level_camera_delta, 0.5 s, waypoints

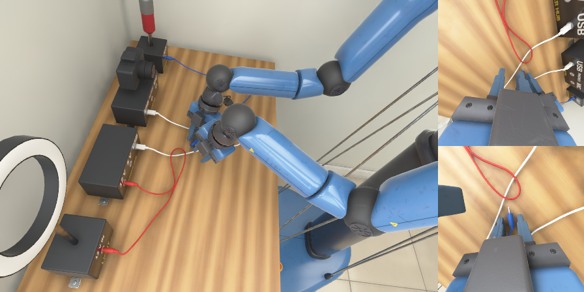R 5 714 490, -24 93 -29, -78 -1 63, 28. L 24 652 403, -30 93 19, -60 -34 72, 28. Base. Camera 731, 9 83 55, 99 -11 0

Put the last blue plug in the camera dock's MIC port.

R500497500500500500472 B500500500
